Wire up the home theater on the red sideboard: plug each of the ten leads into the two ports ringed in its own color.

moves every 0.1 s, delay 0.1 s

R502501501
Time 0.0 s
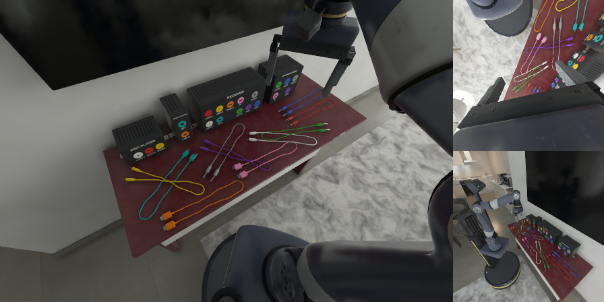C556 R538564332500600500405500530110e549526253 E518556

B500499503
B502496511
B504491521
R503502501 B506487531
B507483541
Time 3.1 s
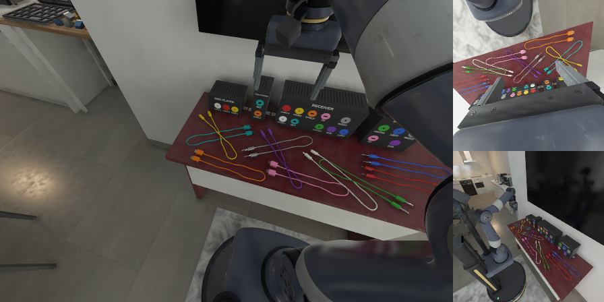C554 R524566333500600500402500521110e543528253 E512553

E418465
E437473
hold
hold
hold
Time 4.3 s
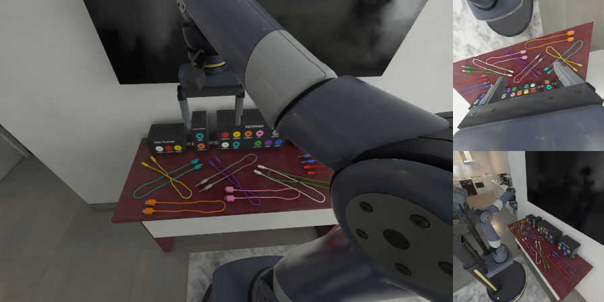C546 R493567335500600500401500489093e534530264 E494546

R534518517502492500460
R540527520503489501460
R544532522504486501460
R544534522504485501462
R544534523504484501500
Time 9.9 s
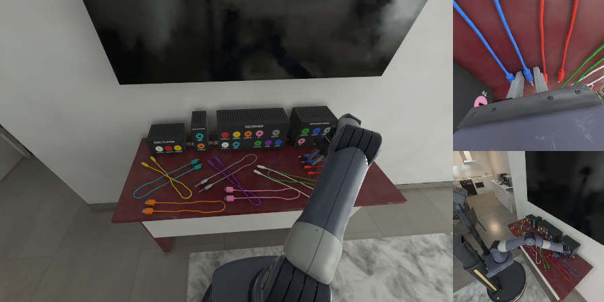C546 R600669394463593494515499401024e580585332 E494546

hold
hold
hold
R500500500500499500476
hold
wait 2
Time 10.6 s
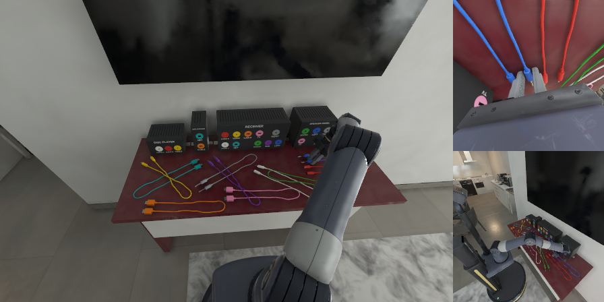C546 R600669395463593493516499401013e580585332 E494546

hold
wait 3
R499491499501501500500
R498481499501504500500
R495475498500512500500
R490476498500520500500
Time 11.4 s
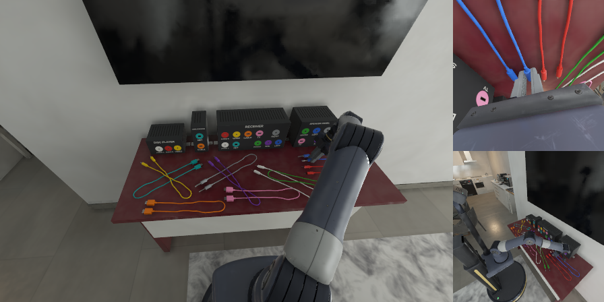C546 R600664395463593496511500401012e579579330 E494546

R484480498500525500500
R480486498500528500500
R478491498500530500500
R477495497500530500500
R478498498500530500500
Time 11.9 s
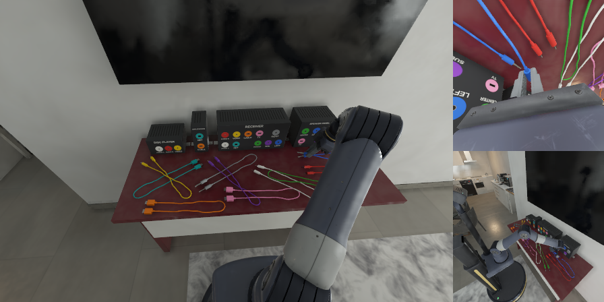C546 R590656394465593515461500408012e571562321 E494546

R479499498500529500500
R479500498500530500500
R479501498500530500500
R479501497500530500500
R478502497500530500500
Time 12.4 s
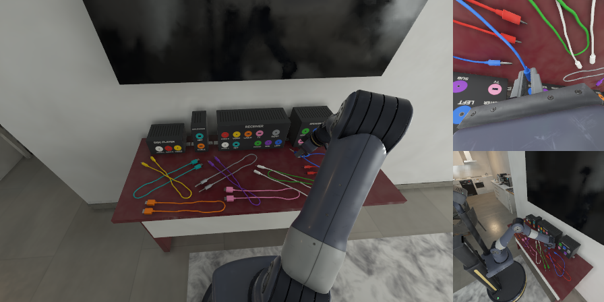C546 R578656393479593531417500444012e560551314 E494546

R477505499500529500500
R478508503500527500500
R485508513501521500500
R494507522501513500500
R498505520500507500500
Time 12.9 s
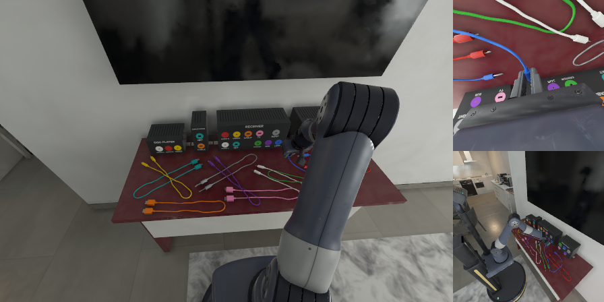C546 R568658396496593538401500487012e552550316 E494546

R499502512
R500500506
R500501503
hold
hold
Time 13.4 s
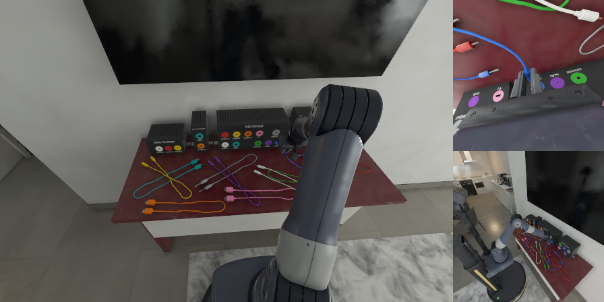C546 R568659402497593537400501491012e552552318 E494546

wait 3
R501500499
hold
hold
R500501500
hold
hold
R498501501
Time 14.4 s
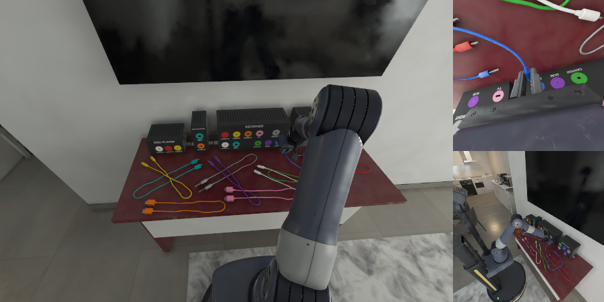C546 R568659402497593538400501491012e552552318 E494546

R497502502
R496502503
R496501503500501501500
R496501503
R497502504
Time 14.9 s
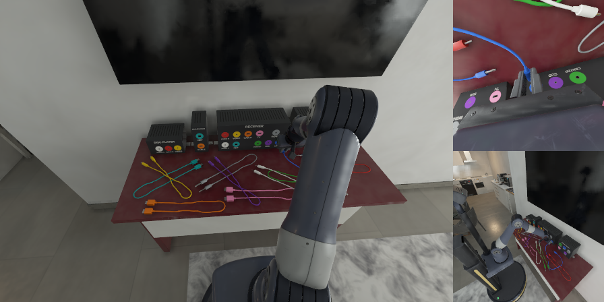C546 R566660404497593537400500492012e551553320 E494546

R498502505
R499501505
R500500505
R500500505
R500500504
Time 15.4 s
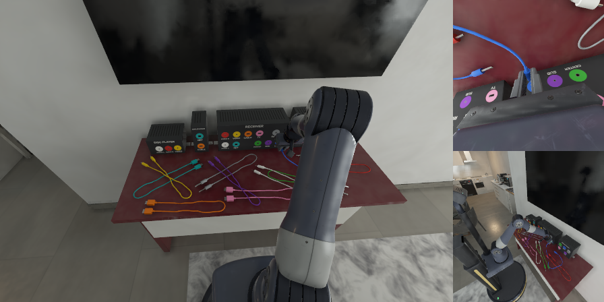C546 R566660407497593537400500492012e551554322 E494546

R500500505
R500500505
R500501505
R500501505
R500501505
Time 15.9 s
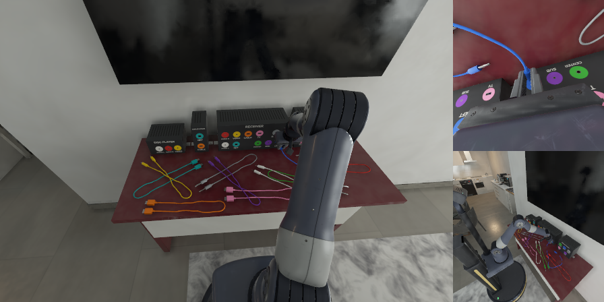C546 R565660410497593537400500492012e551556323 E494546

R500501506
R500501506
R500501506
R500501507
R500501499
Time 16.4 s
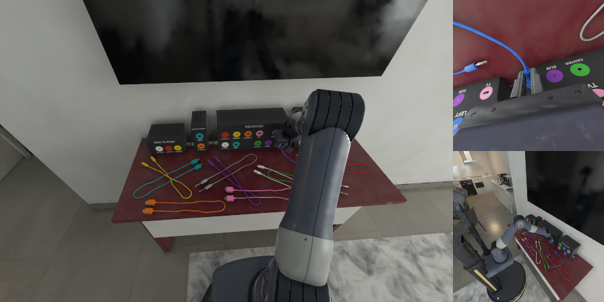C546 R565660412496593536400499492012e551557325 E494546

hold
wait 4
R501500498
R501500500500500500500
R500501503501500500500
R500501506
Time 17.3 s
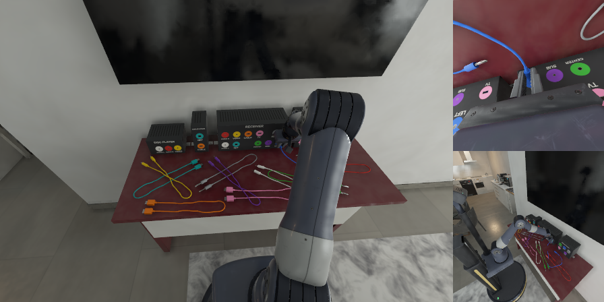C546 R565660412496593538400499492012e551557325 E494546

R500501508502500500500
R500501509
R500501510503501499500
R500501511
R500501511503500500500
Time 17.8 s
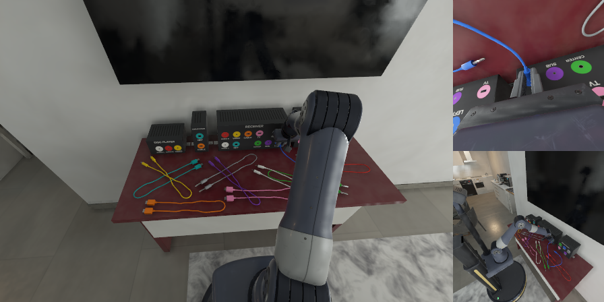C546 R565660415497592538400500492012e551558326 E494546

R500501511
hold
hold
R501501505
R501501499
R501501498
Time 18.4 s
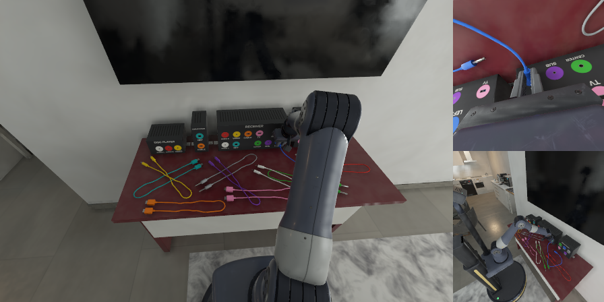C546 R565660414496592539400500492012e551558326 E494546

hold
hold
R501501499501500500522
hold
hold
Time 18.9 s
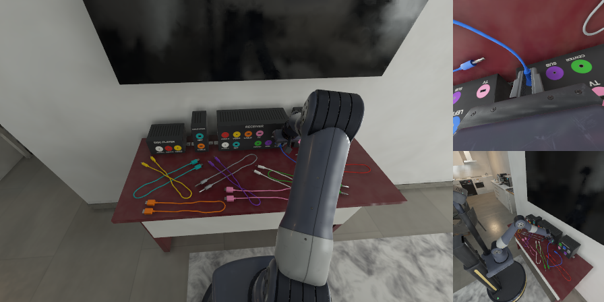C546 R565660414497591541400500492023e551557325 E494546

R500500499
hold
hold
R500496496
R500489491
R502481486500497500500
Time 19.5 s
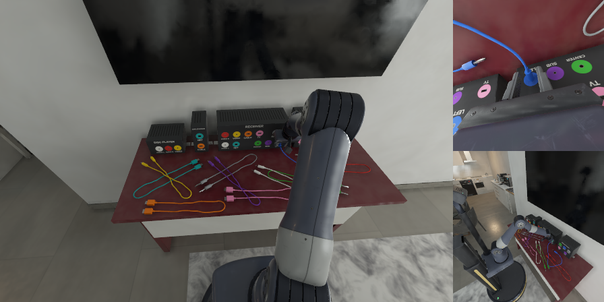C546 R565659413497591541400500492034e551555323 E494546

R503475481500492500500
R510478482501486500500
R521490489501479500500
R527501496501475500500
R528504498501474501500
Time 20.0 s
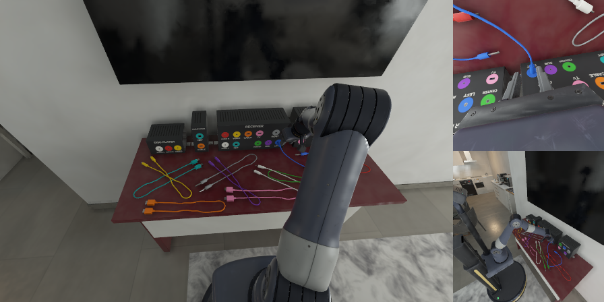C546 R572650406486590540406500467034e557552317 E494546

R526504498501474501500
R525504497501474500500
R525505497501473500500
R525505497501474501500
R527504497501474501500
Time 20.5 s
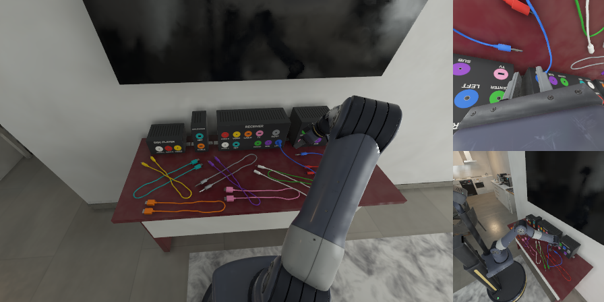C546 R586652405467590530433500426034e570563323 E494546

R529504497501474501500
R524508499501478501500
R512514502501484501500
R502515504500491500500
R496512504500496500500
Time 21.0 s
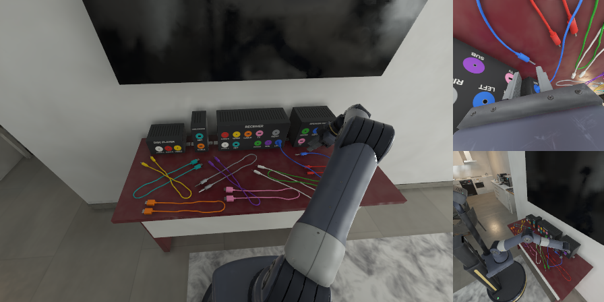C546 R597656405456588516467500406034e579579329 E494546

R495507502
R497503501
R498501500
hold
hold
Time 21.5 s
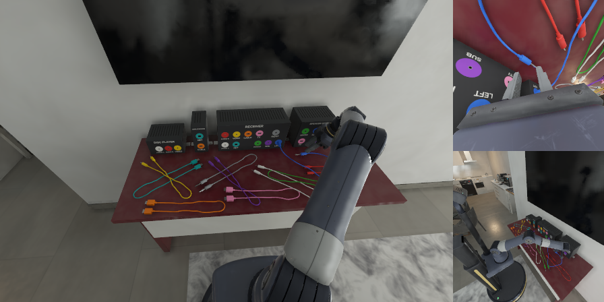C546 R595659406456588515468500405034e579580330 E494546

hold
R500509500500502500500
R500518501
R499522500500501500500
R500520499
R500516499
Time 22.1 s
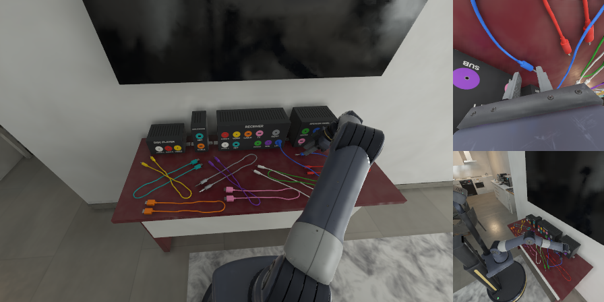C546 R595666407456588516467500406034e580584332 E494546

R500510499
R499505499
hold
hold
R499502499500501500466
hold
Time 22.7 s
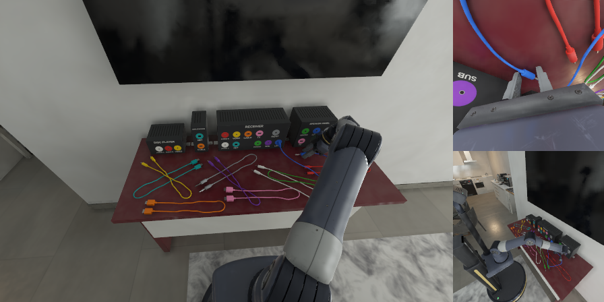C546 R596669407456588516466500406034e580585332 E494546

hold
hold
hold
hold
hold
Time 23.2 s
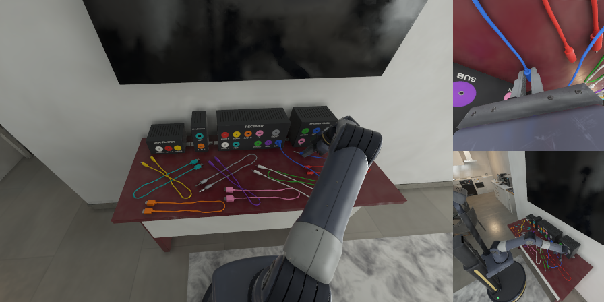C546 R595669407456588516466500406013e580584332 E494546

hold
R500493500
R502483499500502499500
R504478497498508496500
R507481495496514491500
R508486494492515485500
R509490493489514481500
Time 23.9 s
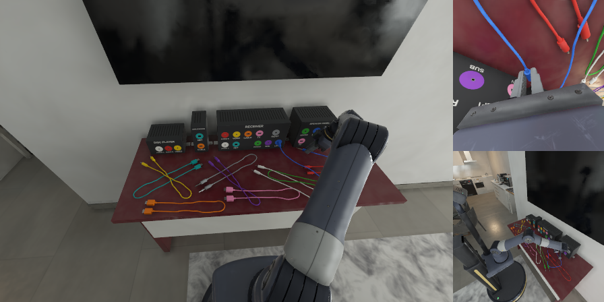C546 R598661405467593518452500412013e576574329 E494546

R509492492486514479500
R510492491485514480500
R510490490486517483500
R510488489488520487500
R509486489494524494500
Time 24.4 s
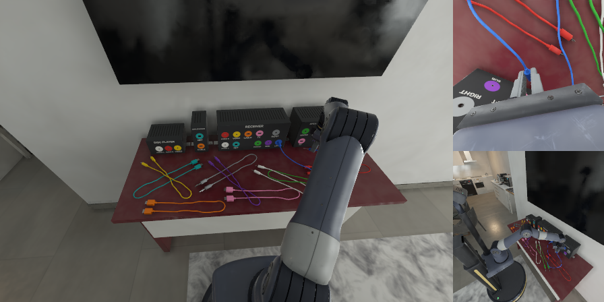C546 R603655401504600496428500430013e567571331 E494546

R508486490501526500500
R507486493509524505500
R505489496516519508500
R504489498521516509500
R504489500524515508500
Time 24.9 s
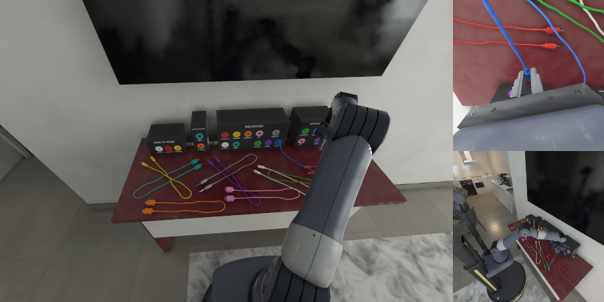C546 R607648397498600508406501466013e570562321 E494546

R506487502525515506500
R507487505523515505500
R504493514515512503500
R500500521508508501500
R499503519
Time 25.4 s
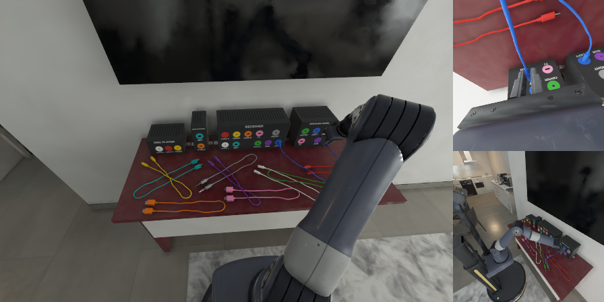C546 R610643402496589545400500491013e570555314 E494546

R499502512
R499501506
R499500502
hold
R500501500
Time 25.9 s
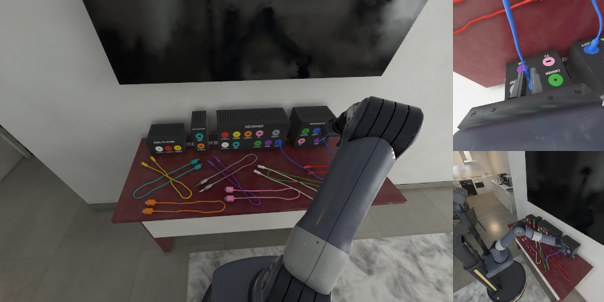C546 R609643407497588547400500492013e570557316 E494546

R500501500
hold
hold
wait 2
R499500501
R498500503
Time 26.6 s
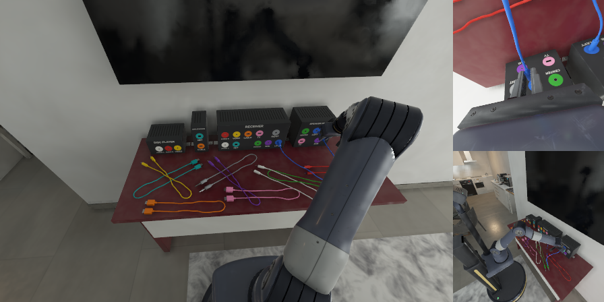C546 R609643408497588547400500492013e570557316 E494546

R498501504
R498501505
R499501505
R499500505
R499500505
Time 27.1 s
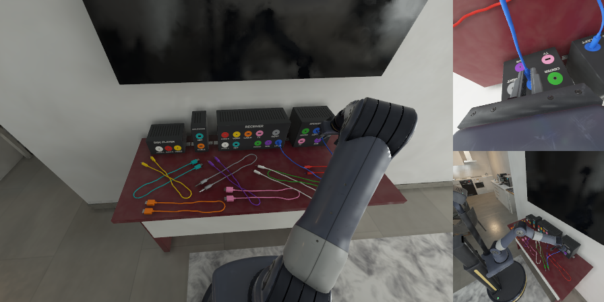C546 R609644411496589546400500492013e570559318 E494546

R499500505
R499500505
R499500505
R499500506
R499500507
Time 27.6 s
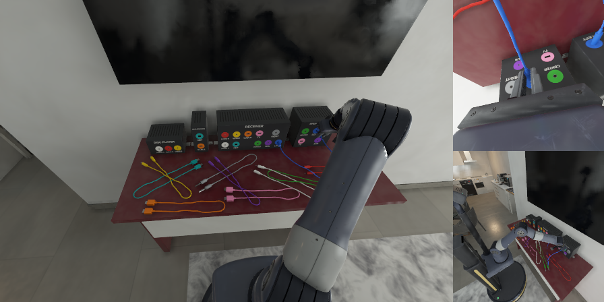C546 R608643413497589546400500492013e570560320 E494546

R499500507
R499500507
R499500508
R499501510
R499501512
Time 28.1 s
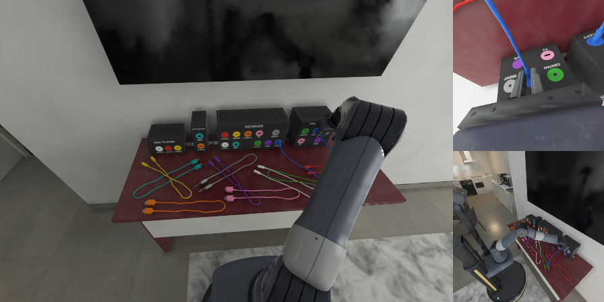C546 R608643416496589545400500492013e571562322 E494546

R499501512
R499500510
R499500510
R499500511
hold
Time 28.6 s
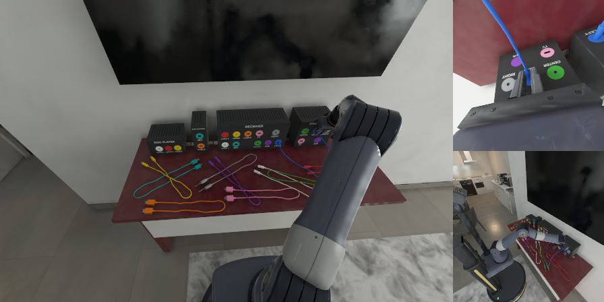C546 R608643418496590544400499492013e571564324 E494546

R499500511
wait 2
R499500504
R500500499
R500500497
R499500498502500500500
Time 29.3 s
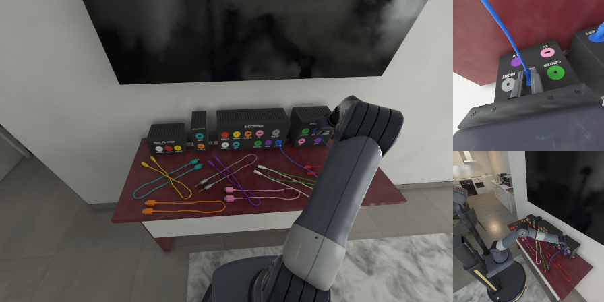C546 R608644417497589546400500493013e571563322 E494546

hold
hold
R499499498500500500510
hold
hold
R500501499
